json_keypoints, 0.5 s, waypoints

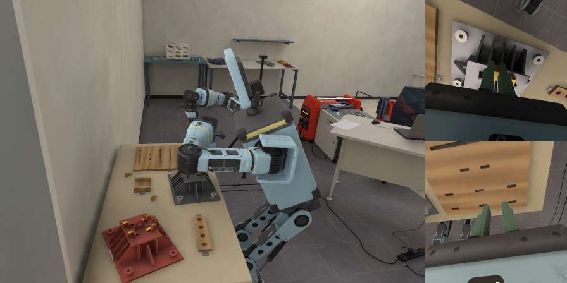R 440 -352 1011, 1 1 -100, 26 -97 -1, 22. L 326 5 975, 0 1 -100, -33 94 0, 9. Base. Camera 320 1347 1677, -1 -92 -40, -100 -1 5
{"right": {"points": [438.9, -353.3, 1131.1, 434.1, -331.5, 1011.4, 445.0, -372.0, 1010.9]}, "left": {"points": [325.7, 3.8, 1095.4, 321.3, 18.1, 975.5, 330.9, -9.1, 975.4]}, "base": [0.0, 0.0, 0.000]}

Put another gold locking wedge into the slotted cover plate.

{"right": {"points": [438.8, -352.8, 1130.9, 434.1, -330.9, 1011.2, 445.0, -371.4, 1010.7]}, "left": {"points": [324.7, -8.8, 1074.6, 322.3, 1.5, 954.6, 327.6, -17.8, 954.6]}, "base": [0.1, 0.0, 0.000]}
